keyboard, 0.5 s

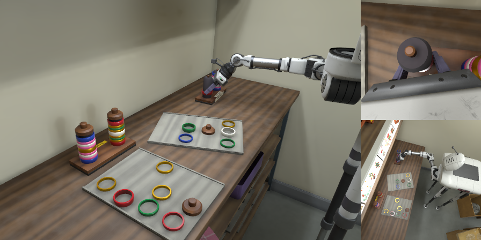R 160 525 1339, -63 77 9, 15 1 99, 58. Base. Camera 588, 1 47 88, 100 -3 0

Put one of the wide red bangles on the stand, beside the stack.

> f15 s1 x5
